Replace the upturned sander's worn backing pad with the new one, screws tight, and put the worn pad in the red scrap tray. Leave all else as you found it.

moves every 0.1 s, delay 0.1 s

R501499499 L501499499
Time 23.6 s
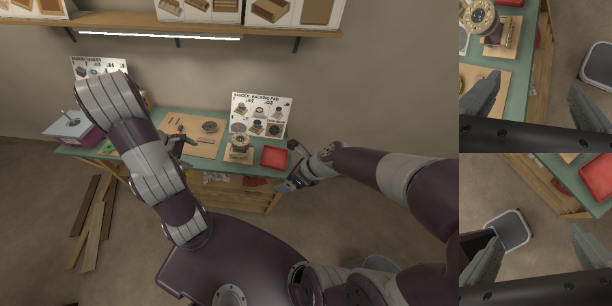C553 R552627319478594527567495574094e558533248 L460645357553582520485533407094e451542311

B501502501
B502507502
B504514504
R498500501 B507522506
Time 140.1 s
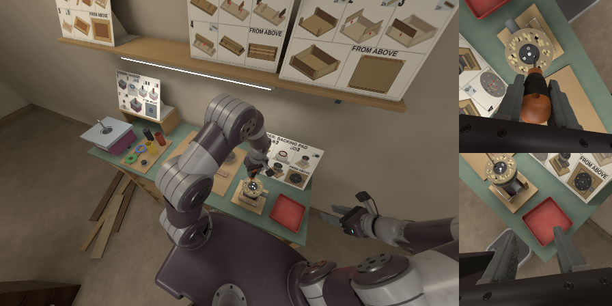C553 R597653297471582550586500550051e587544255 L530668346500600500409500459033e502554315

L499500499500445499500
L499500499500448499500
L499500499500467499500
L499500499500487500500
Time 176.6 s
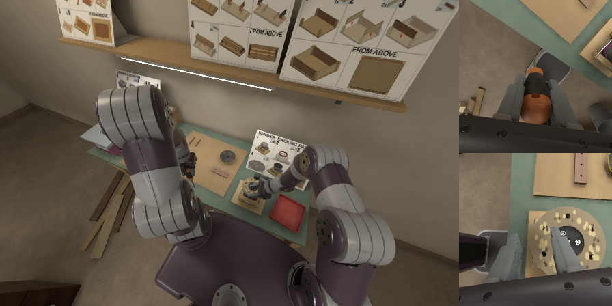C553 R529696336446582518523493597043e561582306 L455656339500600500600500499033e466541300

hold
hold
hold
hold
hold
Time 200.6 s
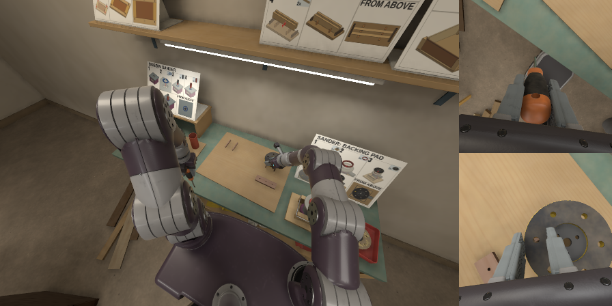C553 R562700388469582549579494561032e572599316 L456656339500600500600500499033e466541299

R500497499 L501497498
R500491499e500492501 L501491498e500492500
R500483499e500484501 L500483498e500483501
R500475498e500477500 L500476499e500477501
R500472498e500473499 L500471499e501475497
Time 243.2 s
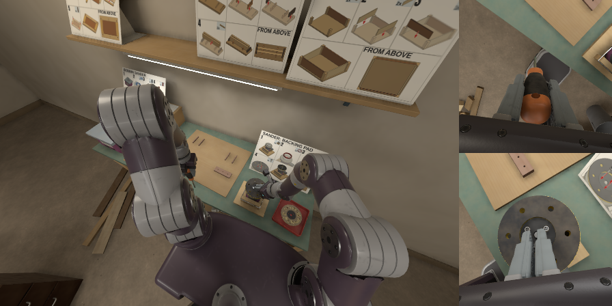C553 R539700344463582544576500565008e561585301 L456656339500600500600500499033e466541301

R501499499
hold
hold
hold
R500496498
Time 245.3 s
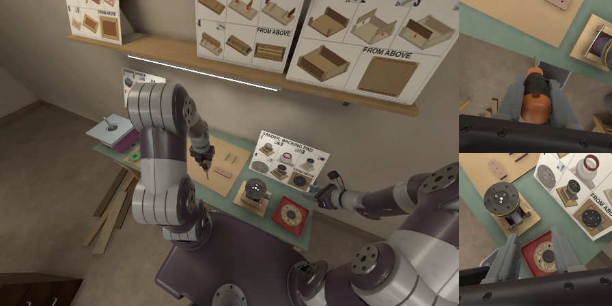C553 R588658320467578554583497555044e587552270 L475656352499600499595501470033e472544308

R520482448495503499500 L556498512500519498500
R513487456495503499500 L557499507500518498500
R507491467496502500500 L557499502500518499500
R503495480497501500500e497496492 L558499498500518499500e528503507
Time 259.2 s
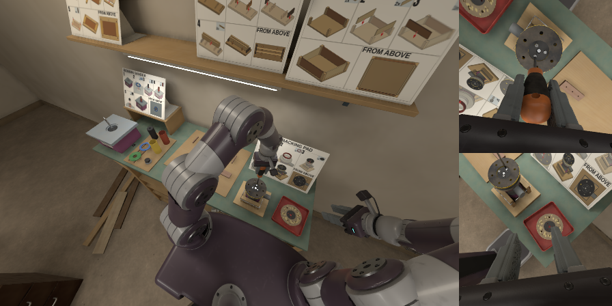C553 R596651297471582550586500551044e584543253 L539665347500600500400500490033e506556315

L499499499500442499500
L500499499500443500500
L500499499500443500500
L500499499500443499500
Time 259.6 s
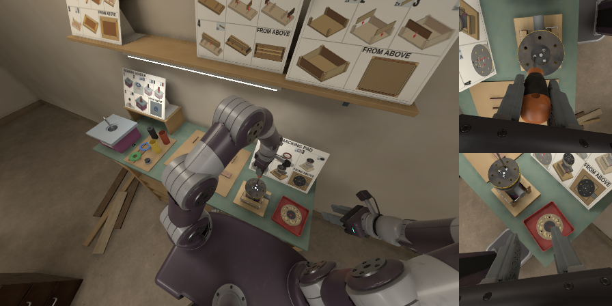C553 R596651297471582550586500551044e584543253 L540665347499600500441500420033e506556314

L499499499500443499500
L499499499500443499500
L499499499500445500500
L499502500500458500500
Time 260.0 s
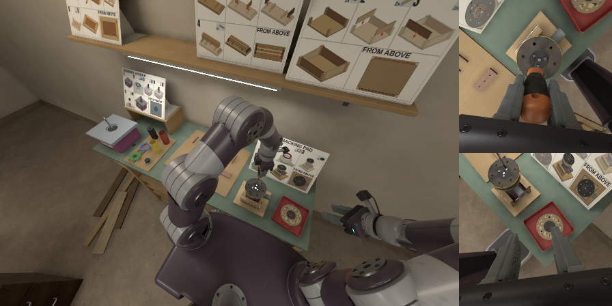C553 R596651297471582550586500551044e584543253 L540665347500600500519500402033e506556314

L499506500500476500500
L498505499500509500500
L498501499500538500500
L498500499500553500500
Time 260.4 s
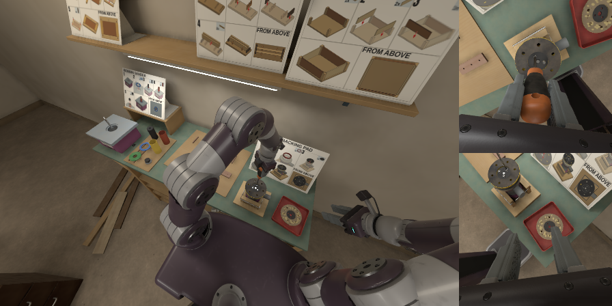C553 R596651297471582550586500551044e584543253 L540667347500600500533500406033e507557315

L498500499500556500500
L498500499501556500500
L498500499501556500500
L498500500500556500500
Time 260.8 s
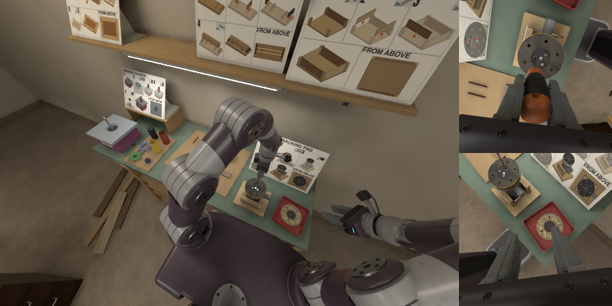C553 R596651297471582550586500551044e584543254 L540667347500600500454500411033e507556315

Re499500500 L498500500500556501500e502498503
L499500500500555501500
L499500500501556500500
L498500500501556500500
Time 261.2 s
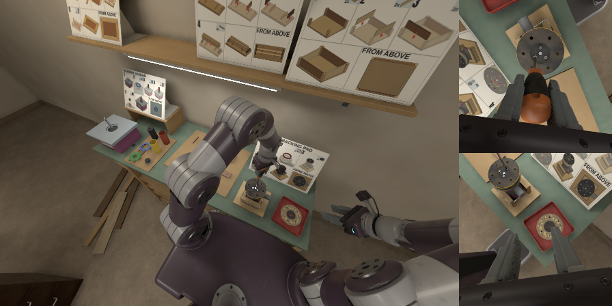C553 R596652297471582550586500551044e584544253 L540667347500600500404500472033e507556316

L498500500501556500500
L499500500501556500500
L500500501500556501500
L500500501500556501500
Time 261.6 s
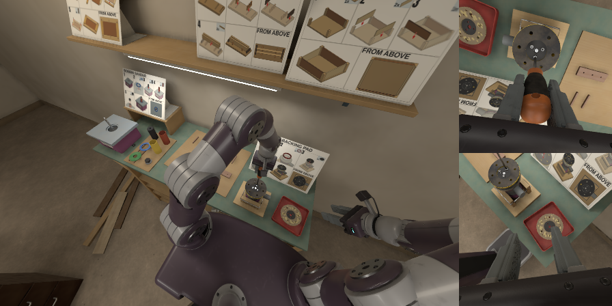C553 R596652297471582550586500551044e584544254 L539667347500600500414500551033e507556316

L500500500501556500500
L499500499501556499500
L499500499501556500500
L500500500501556500500
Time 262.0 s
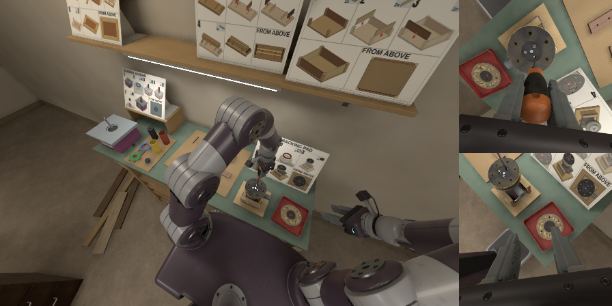C553 R596652297471582550586500551044e584544254 L540667348500600500477500597033e507556316

L500500500500556500500
L500500499500556500500
L500500499501555500500
L500500498501556500500
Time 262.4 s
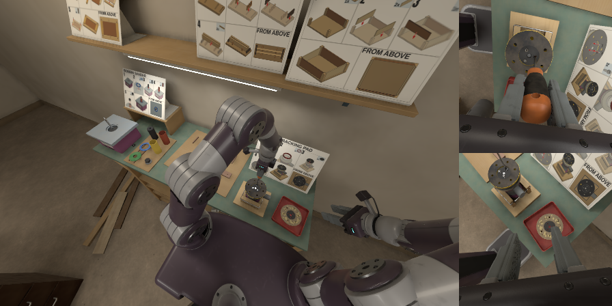C553 R596652297471582550586500551044e584544253 L540667348499600500555500583033e507557316

L499500499500552500500
L499500499500534499500
L499500499500513499500
L499500499
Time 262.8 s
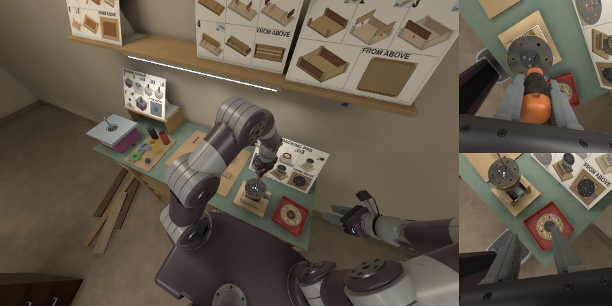C553 R596652297471582550586500551044e584544253 L540667348500600500593500538033e508557316

hold
hold
L499496500500491500500
L499493500500481499500
L498494500500465499500
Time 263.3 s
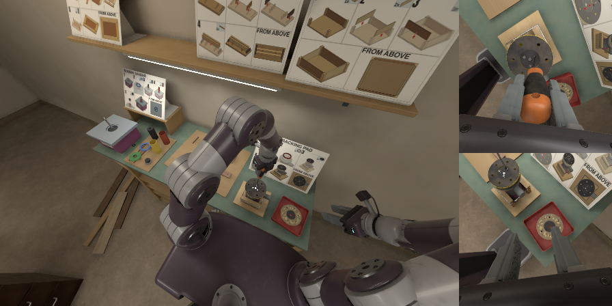C553 R596652297471582550586500551044e584544253 L540667348500600500591500541033e507556315

L498497499499451500500
L498498499499444500500
L498499500500444500500
L498499499500443499500
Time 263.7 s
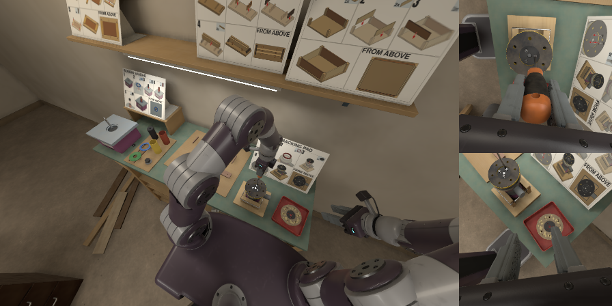C553 R596652297471582550586500551044e584544253 L540666348500600500549500587033e507556315

L498499499500443499500
L498499499500442499500
L498499498499442500500
L499499498499443500500
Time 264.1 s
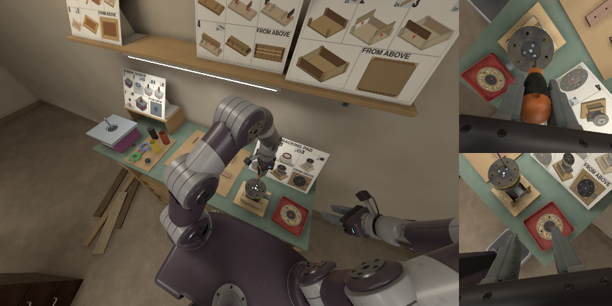C553 R596652297471582550586500551044e583544253 L539666348500600500468500595033e506556315

L499499499500443500500
L499499499500443499500
L499499498500443499500
L498499498500442499500
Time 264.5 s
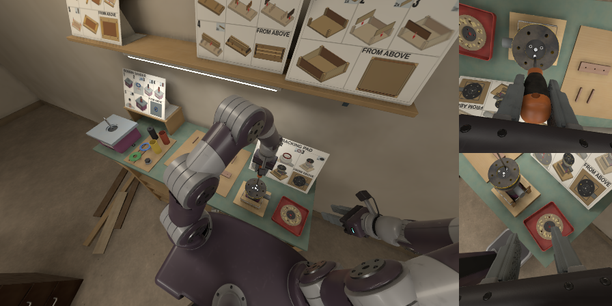C553 R596652297471582550586500551044e583544253 L539666347500600500409500541033e506556315

L498499498500443499500
L499499499500443499500
L500499499499443500500
L500499499499442500500
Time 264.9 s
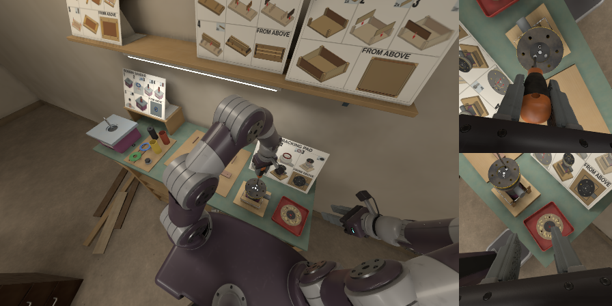C553 R596652297471582550586500551044e584544253 L539666347500600500408500460033e506555315

L499499499500443499500
L499499499501443499500
L499498499500443500500
L499498499500443500500
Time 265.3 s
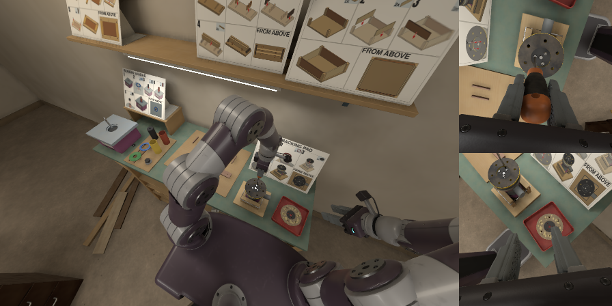C553 R596652297471582550586500551044e583544253 L540666347500600500468500405033e506556315

L499500500500445500500
L499503500500457499500
L499506500500476500500
L499504499500509500500
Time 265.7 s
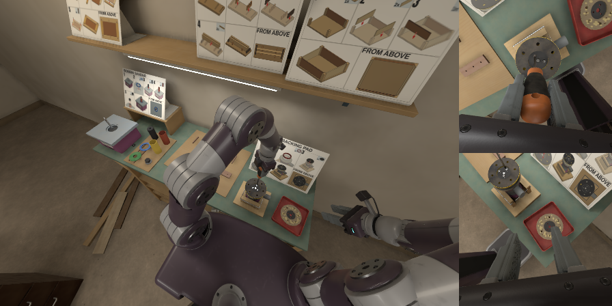C553 R596652297471582550586500551044e583544253 L540666347500600500541500409033e507556315

L499501498501538500500
L498500498501553500500
L498500499500557500500
L498500500500557500500
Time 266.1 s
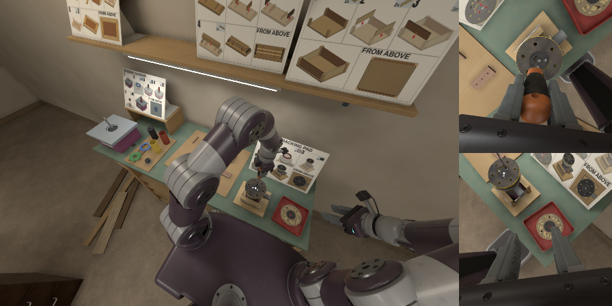C553 R596652297471582550586500551044e584544254 L540667347500600501504501400033e507556315

L498500500500556501500
L498500500500556501500
L498500500500556500500
L498500500500556500500
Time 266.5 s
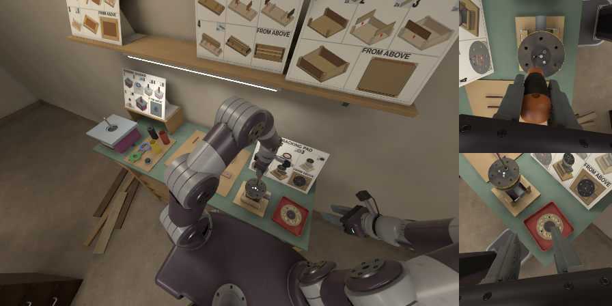C553 R596652297471582550586500551044e584544253 L540667347500600500430500429033e507556315

L499500500501556500500
L499500500501556501500
L499500500501555501500
L499500500501556500500
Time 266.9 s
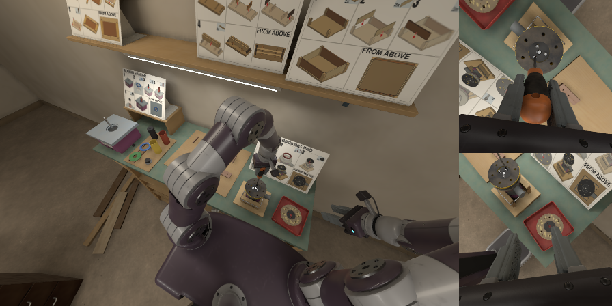C553 R596652297471582550586500551044e584544254 L539667347500600500400500502033e507557316

L499500500500556500500
L499500500500556500500
L499500500501556500500
L500500500501556500500
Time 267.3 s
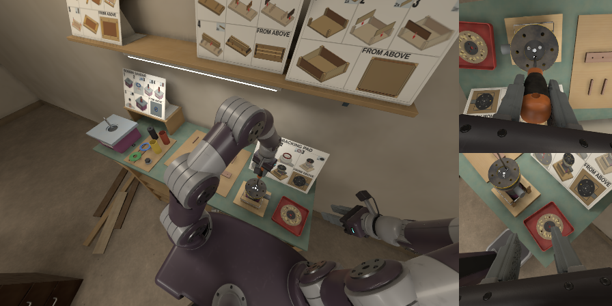C553 R596652297471582550586500551044e584544253 L539668347500600500433500574033e507557316

L500500500501556500500
L500500500501556500500
L500500499501556500500
L500500499500555500500
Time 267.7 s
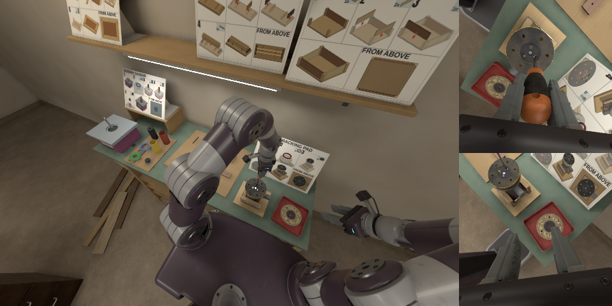C553 R596652297471582550586500551044e584544254 L540668348500600500508500600033e507557316

L500500499500556500500
L500500499500556500500
L499500499500553500500
L499500499500534499500
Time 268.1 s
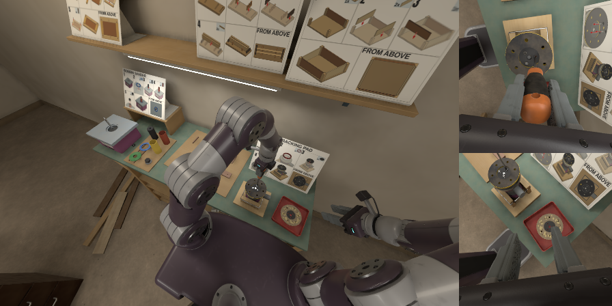C553 R596652297471582550586500551044e584544253 L540668348499600500578501563033e508557316

hold
hold
L499500499500500500500
hold
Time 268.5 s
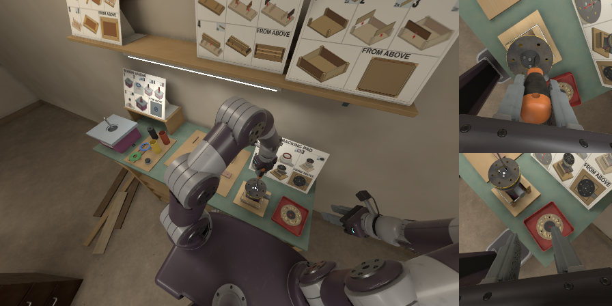C553 R596652297471582550586500551044e584544253 L540668348500600500593500537033e507557316

hold
L499496499500491499500
L499493499500481499500
L498494500500465499500
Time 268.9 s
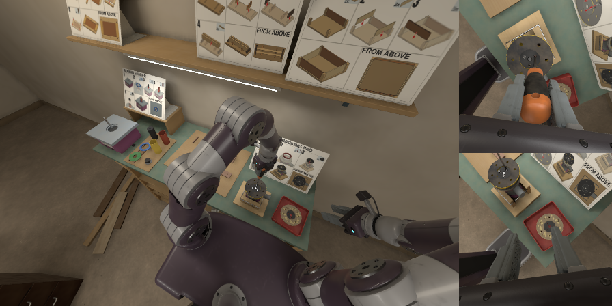C553 R596652297471582550586500551044e583544253 L540667347500600500590500544033e507557315

L498497500500451500500
L498499499499444500500
L498499499499443500500
L498499499500443500500
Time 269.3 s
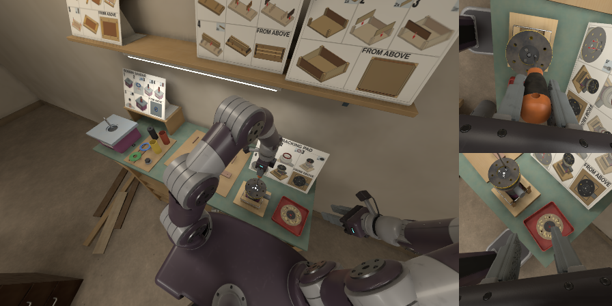C553 R596652297471582550586500551044e583544253 L540666348500600500540500592033e507556315

L499499499500442500500
L499499499500442499500
L498499499500443499500
L498499498500443499500
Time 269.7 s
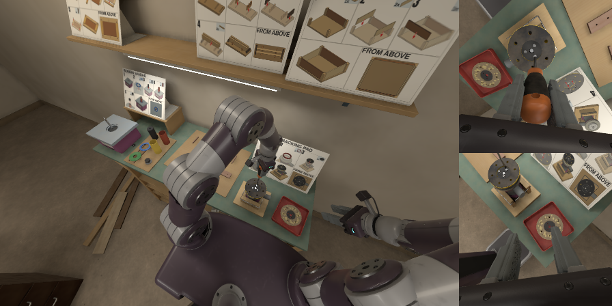C553 R596652297471582550586500551044e583544253 L539666348500600500458500591033e507556315

L498499498499443499500
L499499499499443499500
L499499499500443500500
L499499499500443500500
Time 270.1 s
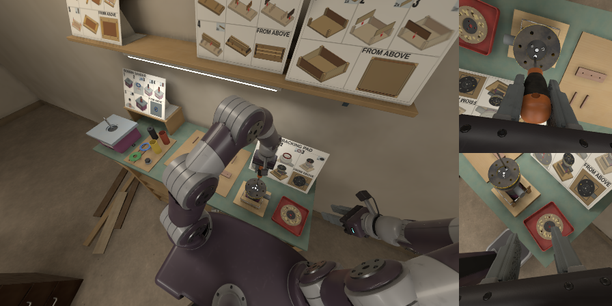C553 R596652297471582550586500551044e584544253 L539666347500600500405500531033e506556315

L499499498500443499500
L499498498500443499500
L499498499500442499500
L499499499500443500500
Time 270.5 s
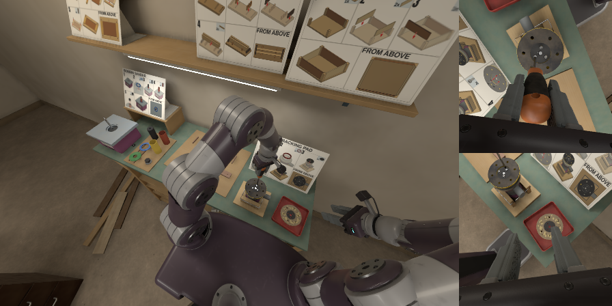C553 R596652297471582550586500551044e583544253 L539666347500600500413500450033e506556315

L499500499500443500500
L500499499500442499500
L500499500500443499500
L499499500500443499500
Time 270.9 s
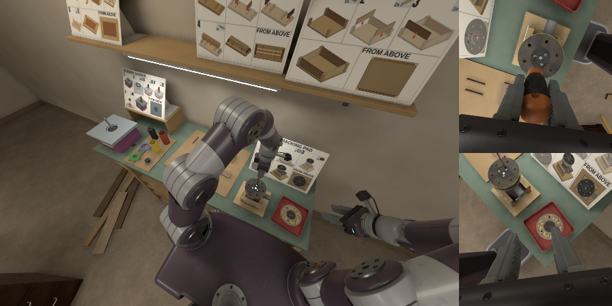C553 R596652297471582550586500551044e583544253 L540666347500600500478500402033e507556315

L499499499500445500500
L499502499500457500500
L499505499500476500500
L498504499500509500500
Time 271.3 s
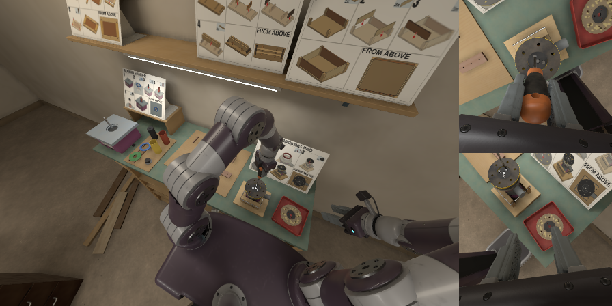C553 R596652297471582550586500551044e584544253 L540667347500600500545500411033e507556315

L498501499500539500500
L498500499500553500500
L498500499500555500500
L498500499500556500500
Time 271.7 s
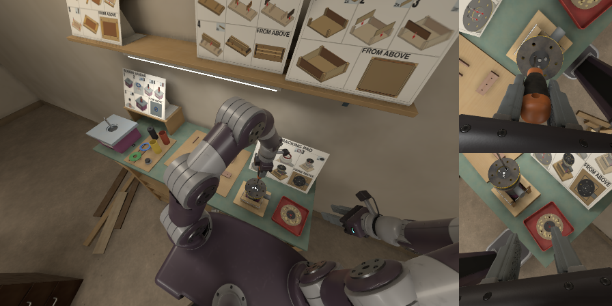C553 R596652297471582550586500551044e584544254 L540668347500600500493500400033e507557316

L498500499500556500500
L498500499500556500500
L498500500500556500500
L498500500500556500500
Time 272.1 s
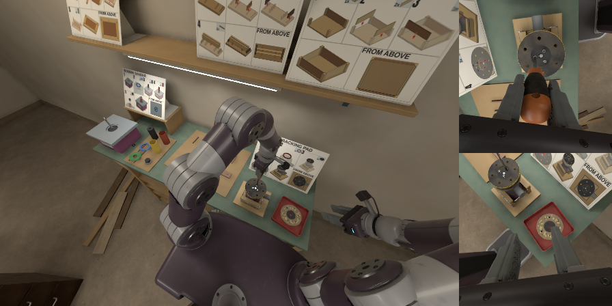C553 R596652297471582550586500551044e584544253 L540668347500600500423500436033e507557315

L498500500501556500500
L499500500501556500500
L499500500501556500500
L499500500501556501500
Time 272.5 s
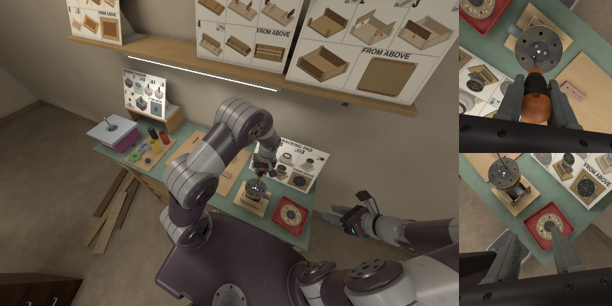C553 R596652297471582550586500551044e584544254 L539668347500600500401500512033e507557316

L499500500501556500500
L500500500501556500500
L500500500500555500500
L500500500500556500500
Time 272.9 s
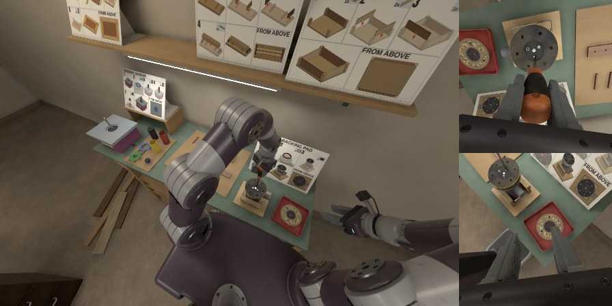C553 R596652297471582550586500551044e584544253 L539668347500600500441500581033e507557316

L500500500501556500500
L500500499501556500500
L500500499501556500500
L499500499500556499500
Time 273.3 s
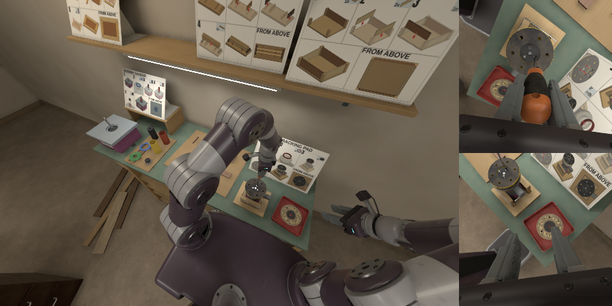C553 R596652297471582550586500551044e584544253 L540668348499600500518500598033e507557316

L499500499500556499500
L500500499500555500500
L500500499501552500500
L499500499500533500500
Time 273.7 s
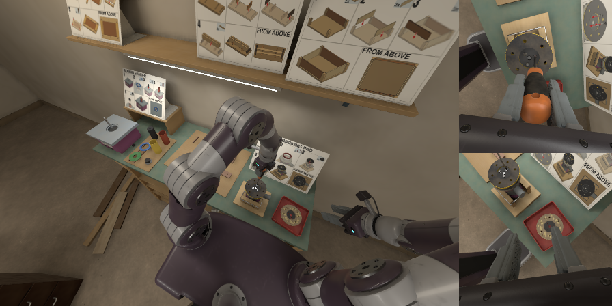C553 R596652297471582550586500551044e584544253 L540668348499600500583501555033e507557316

L499500499500513499500
hold
hold
L499496499500492500500
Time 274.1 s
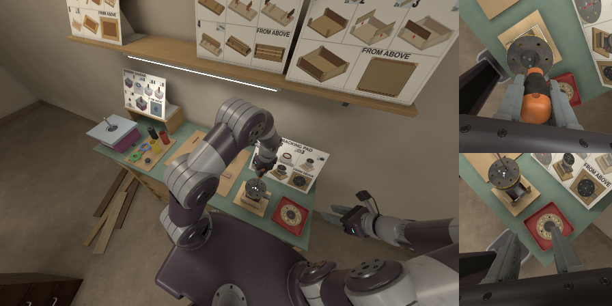C553 R596652297471582550586500551044e584544253 L540668348500600500593500537033e507557316

L499493500500481500500
L499494500500465499500
L498497499500451499500
L498499499500444500500
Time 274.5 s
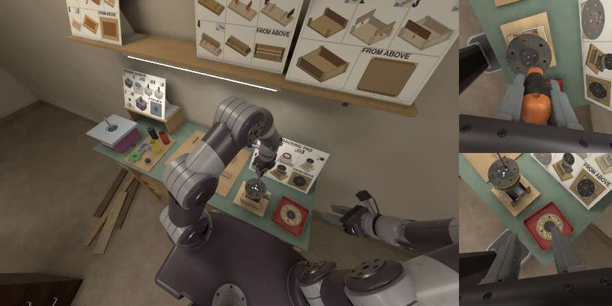C553 R596652297471582550586500551044e583544253 L540666348500600500574500568033e506556315

L498499499499442500500
L498499500499443500500
L498499499500443499500
L498499499500443499500
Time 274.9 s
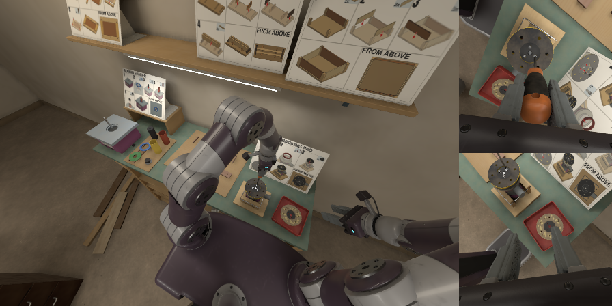C553 R596652297471582550586500551044e583544253 L539666348500600500499500600033e507556315

L498499498500443500500
L498498498499443500500
L499499499500442499500
L499499499500442499500
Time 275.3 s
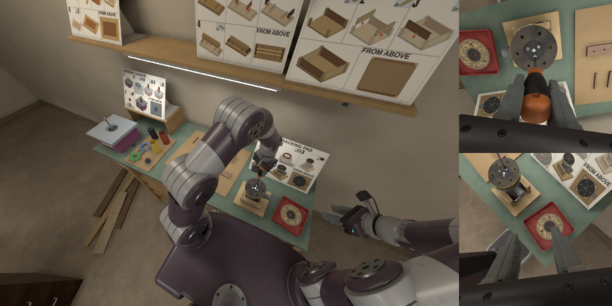C553 R596652297471582550586500551044e583544253 L539666347500600500426500567033e506556315

L499499499500443499500
L499499499500443499500
L499499498500443499500
L499499498499442500500
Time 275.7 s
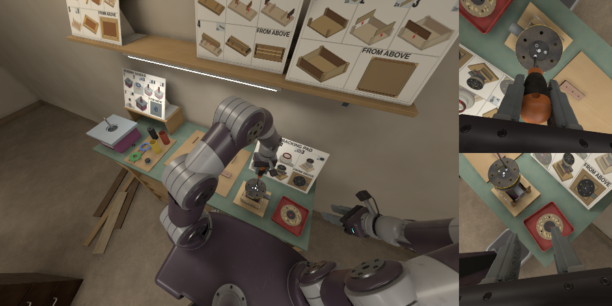C553 R596652297471582550586500551044e583544253 L539666347500600500400500490033e506556315

L499499499499442500500
L499499499500443499500
L499499499500443499500
L499499499500443499500
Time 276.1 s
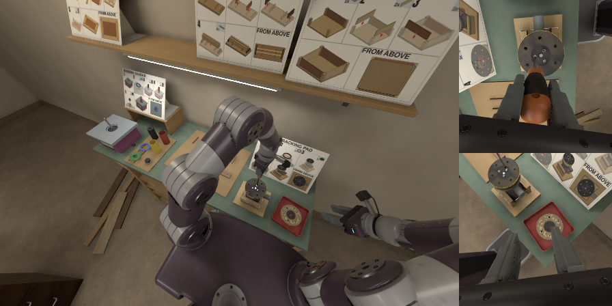C553 R596652297471582550586500551044e583544253 L539666347500600500441500420033e506556315

L499499499500442500500
L499499499500442500500
L500499500500446500500
L500502500500458500500
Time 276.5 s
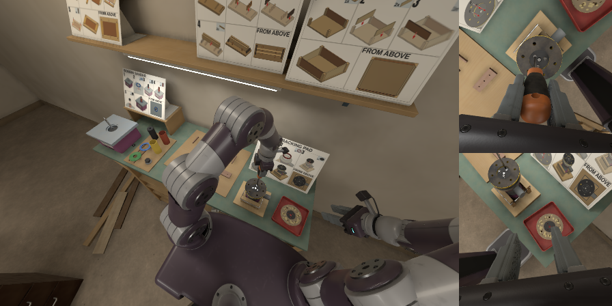C553 R596652297471582550586500551044e583544253 L540666347500600500520500402033e507556315

L499505499500477500500
L498504499501509500500
L498501499501538500500
L498500499500553500500
